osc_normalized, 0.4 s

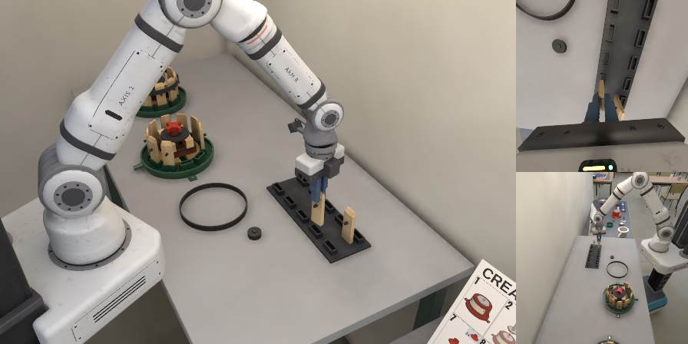R 487 -273 134, 0 -1 -100, 99 -17 0, 8. Base. Camera -313 -759 896, 62 51 -60, 62 -78 -2

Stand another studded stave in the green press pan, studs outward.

[0.002, 0.588, 0.003, 0.000, -0.007, 0.437, 0.99, 0.000, 0.000, 0.000]
